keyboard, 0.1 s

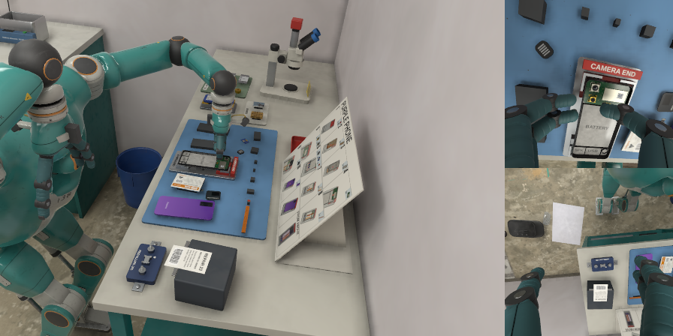R -301 507 579, 0 100 0, 15 0 99, 126, tips 0 -75 146, 12 74 147, -12 74 147. L -37 741 1033, 0 100 -9, 4 -9 -100, 28, tips 0 23 130, 12 -24 131, -12 -21 131. Base. Camera 782, 5 60 79, 100 -9 0

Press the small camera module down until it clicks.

L> d1 f2 w4 k2 index 0 1 0
